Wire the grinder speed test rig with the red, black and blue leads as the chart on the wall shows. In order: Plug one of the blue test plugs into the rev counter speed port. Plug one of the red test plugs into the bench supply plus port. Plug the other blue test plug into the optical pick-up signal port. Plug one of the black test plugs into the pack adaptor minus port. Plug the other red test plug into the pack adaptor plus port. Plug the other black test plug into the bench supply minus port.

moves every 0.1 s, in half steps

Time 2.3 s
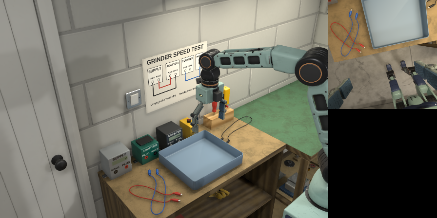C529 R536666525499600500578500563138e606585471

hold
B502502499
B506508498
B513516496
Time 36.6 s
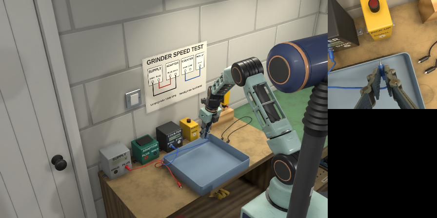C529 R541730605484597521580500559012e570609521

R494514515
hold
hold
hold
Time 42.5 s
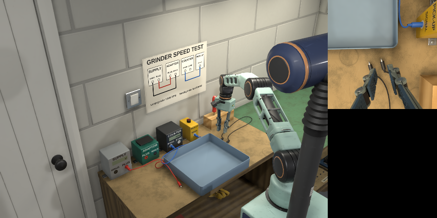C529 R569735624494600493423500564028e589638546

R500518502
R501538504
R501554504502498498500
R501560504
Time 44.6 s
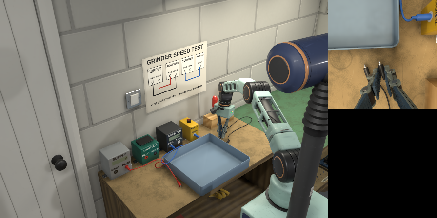C529 R569745624495600494424500565012e588641547

R453398462500546500500
R428408443498562498500
R410426429498568498500
R399444422498572500500
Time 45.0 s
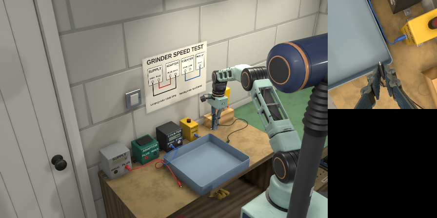C529 R554722613493600497460499591012e581621536

R397464418498570500500
R393480419500570498500
R390494415500570498500
R390502411500570500500
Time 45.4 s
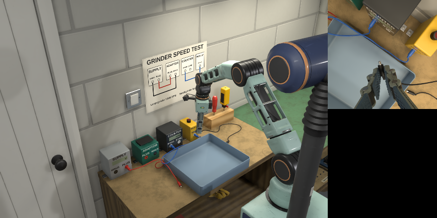C529 R534717598492600501504499600012e569609522

R392508411500572500500e429484434
R398514412500570500500e427494435
R398520410500570500500
R400522410500568500500
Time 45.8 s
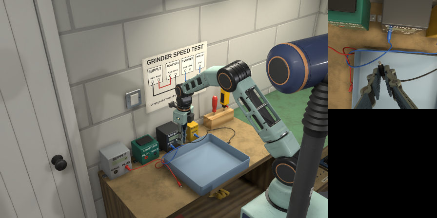C529 R508720576494600505559499580012e554607507

R405526419500554500500
R417528432500538500500
R443528467500520500500
R467524496
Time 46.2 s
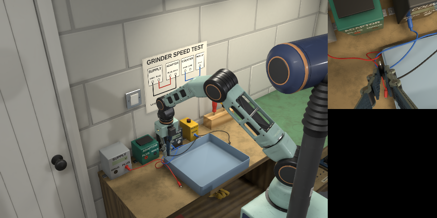C529 R490726562497600507581498559012e542611499

R487516508498500502500
hold
hold
hold
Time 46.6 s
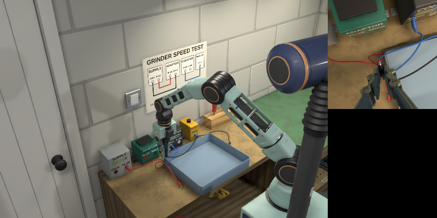C529 R489728563496600507581500559012e541613500

R494500513
R487500526
R483502538
R479504545
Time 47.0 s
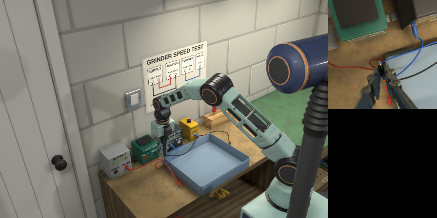C529 R486728568496600506581499559012e539617503

R476502547
R476504547502502502500
R481512541
R486522532
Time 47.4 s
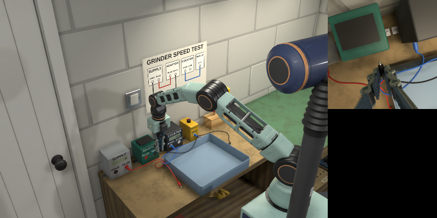C529 R482729577496600507581499559012e537626510

R492530519
R497534506
R498534500
R500534500
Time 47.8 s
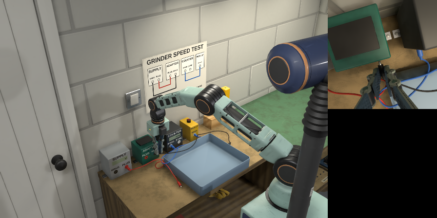C529 R481736580495600507581500559012e535632512

R498530502
R497522504
R495510507
R493504509
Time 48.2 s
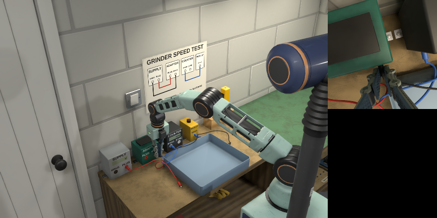C529 R480741580495600507581500559012e535635514

R491502511
R488500516
R486498520
R485498522
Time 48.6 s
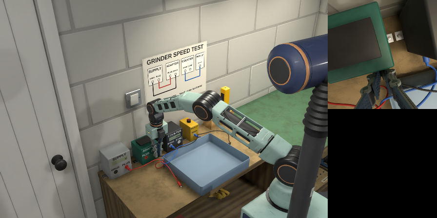C529 R479741582497600506581499559012e534639516

hold
R490498513
hold
hold
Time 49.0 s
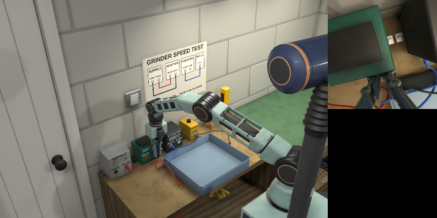C529 R478741583497600506581499559012e534641516

R497498504
R501498496
R503498496
R503498496
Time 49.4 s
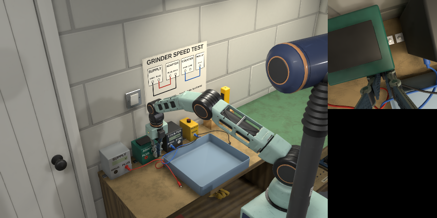C529 R478742583495600508581500559012e534638515

hold
hold
R502498498
R500498500498500500516
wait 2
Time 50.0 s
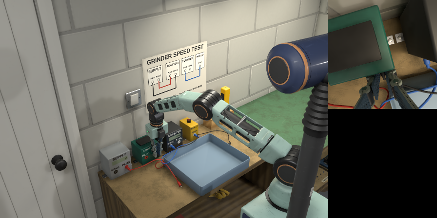C529 R478741583495600507581500559015e534638516

hold
hold
hold
R500484500
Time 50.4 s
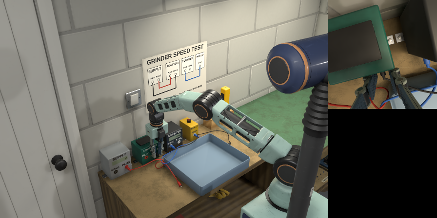C529 R478741582495600507581500559028e534638516

R500466498500498500500
R503440494500484500500
R506424485498466502490
R511436472494444503500
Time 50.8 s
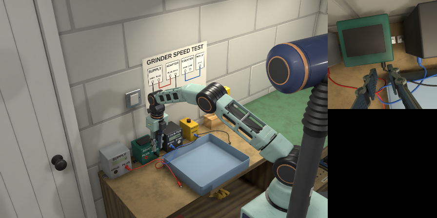C529 R479728580493600505569501572024e538630514

R515464462492426503500
R517482458492418501500e529466502
R518488453492416501500e523474503
R518494451490418501500
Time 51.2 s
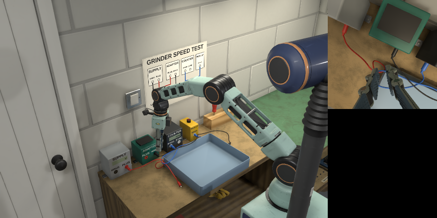C529 R482724572491600496523505597018e544622514

R520498451490416499500
R520498453492416497500
R522498451491416495500
R522500451491416495500
